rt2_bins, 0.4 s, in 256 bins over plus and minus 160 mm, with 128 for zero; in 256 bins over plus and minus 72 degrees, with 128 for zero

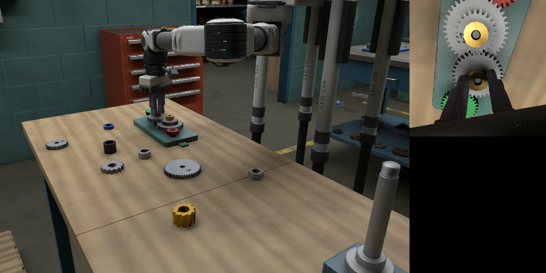R 549 -162 68, 1 1 -100, 89 45 1, 26. Base. Camera 1003 830 416, -50 -78 -38, -84 54 0

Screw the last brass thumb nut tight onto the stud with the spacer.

0 128 128 128 128 128 127 162 128 128 128
